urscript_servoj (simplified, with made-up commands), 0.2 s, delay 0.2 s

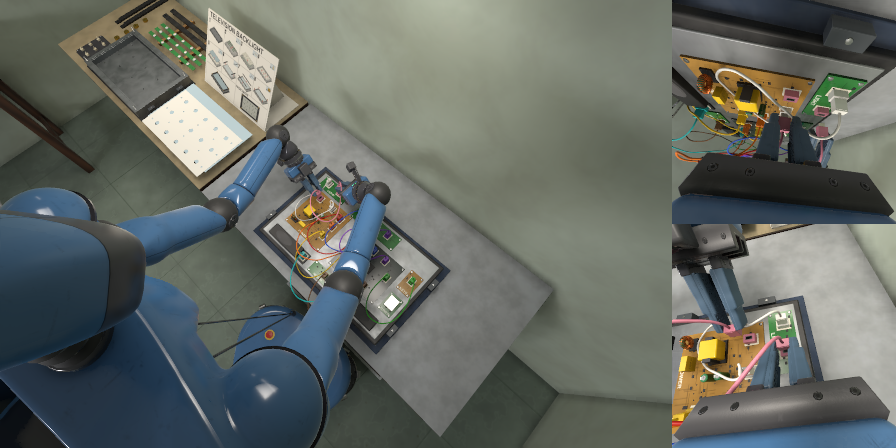R joints -15 35 50 43 -68 105, 644 78 88, 14 70 -70, 98 -20 0, 17. L joints 8 32 58 40 -103 -105, 585 148 94, -13 -65 -75, 98 -20 0, 17. Torso joints 723. Base. Camera 169 -284 1155, 30 26 -92, 55 -83 -6
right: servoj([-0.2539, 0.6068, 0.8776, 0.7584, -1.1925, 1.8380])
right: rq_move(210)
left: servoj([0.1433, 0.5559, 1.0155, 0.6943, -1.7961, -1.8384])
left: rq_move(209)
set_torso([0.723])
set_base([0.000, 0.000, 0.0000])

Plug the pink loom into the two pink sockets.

right: servoj([-0.2540, 0.6058, 0.8795, 0.7573, -1.1936, 1.8393])
right: rq_move(255)
left: servoj([0.1434, 0.5749, 0.9288, 0.6848, -1.7426, -1.8826])
left: rq_move(255)
set_base([0.000, 0.000, -0.0003])
